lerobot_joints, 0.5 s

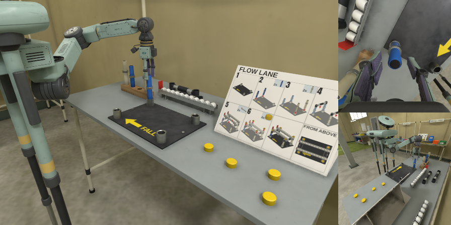R joints -50 112 77 103 -114 -98 5, 687 -45 178, 0 1 -100, -88 -48 0, 53. Torso joints 603. Base. Camera -47 -928 485, 64 64 -42, 70 -71 -2
{"j1.pos": -50.2, "j2.pos": 112.0, "j3.pos": 76.7, "j4.pos": 102.5, "j5.pos": -114.3, "j6.pos": -97.5, "j7.pos": 4.8, "grip.pos": 45, "t1.pos": 603.2, "forward.pos": 0.0, "left.pos": 0.0, "turn_left.pos": 0.0}

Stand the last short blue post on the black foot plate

{"j1.pos": -54.8, "j2.pos": 113.3, "j3.pos": 71.6, "j4.pos": 90.8, "j5.pos": -114.5, "j6.pos": -106.3, "j7.pos": 27.3, "grip.pos": 45, "t1.pos": 602.3, "forward.pos": 0.0, "left.pos": 0.0, "turn_left.pos": 0.0}
